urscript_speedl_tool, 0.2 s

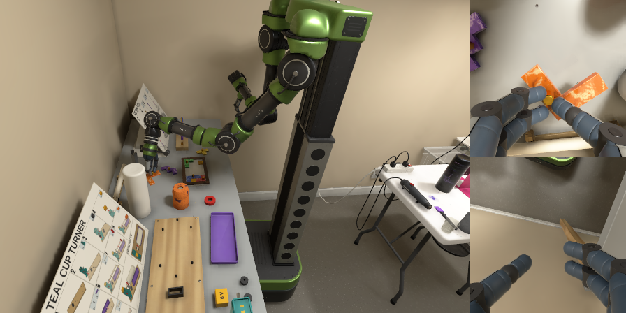R 112 758 1614, 0 100 -1, -89 0 -46, 34, tips 0 -26 145, 12 25 146, -12 25 146. L -321 788 970, -7 100 3, -9 2 -100, 3, tips 0 13 145, 12 -10 147, -12 -5 146. Base. Camera 1726, 5 57 82, 100 -8 0

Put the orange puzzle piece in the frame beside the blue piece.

speedl(in_tool([0.001, -0.002, -0.001, 0.00, 0.00, 0.00]), a=5) # right
rq_move(186) # right
set_thumb([0.000, 0.000, 0.000]) # right
set_index([0.000, 0.000, 0.000]) # right
set_middle([0.000, 0.000, 0.000]) # right
speedl(in_tool([0.021, -0.033, -0.032, 0.29, -0.73, -1.31]), a=5) # left
rq_move(255) # left
set_thumb([0.000, 0.000, 0.000]) # left
set_index([0.000, 0.000, 0.000]) # left
set_middle([0.000, 0.000, 0.000]) # left
set_base([0.000, 0.000, 0.00])
